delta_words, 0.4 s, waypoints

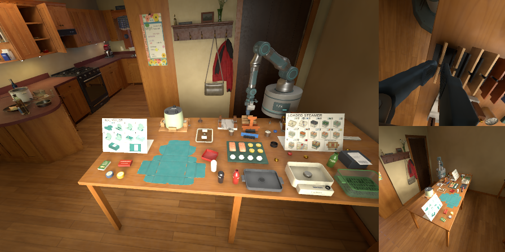R 559 866 1508, 0 100 0, -14 0 -99, 13. Base. Camera 1730, -4 55 84, 100 7 0

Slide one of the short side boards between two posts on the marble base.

R down 40 away 2 ccw 1 B500500500
